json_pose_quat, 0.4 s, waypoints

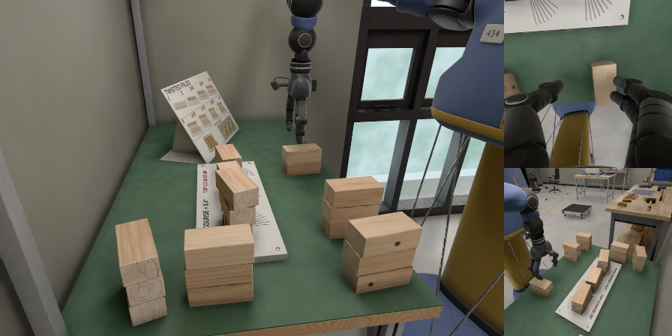R 530 -312 166, 0 0 -100, -30 -96 0, 85, tips 0 -54 177, 15 53 178, -15 53 178. Base. Camera 961 539 486, -29 -86 -43, -95 32 0
{"arm": {"position": [0.530, -0.312, 0.166], "rotation": [0.000, -0.989, 0.150, 0.001], "gripper": 0.085, "thumb": [0.000, -0.054, 0.177], "index": [0.015, 0.053, 0.178], "middle": [-0.015, 0.053, 0.178]}, "base": [0.000, 0.000, 0.000]}

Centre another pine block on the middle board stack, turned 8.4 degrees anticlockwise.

{"arm": {"position": [0.490, -0.345, 0.145], "rotation": [-0.002, -0.998, 0.064, 0.002], "index": [0.015, 0.054, 0.178]}}
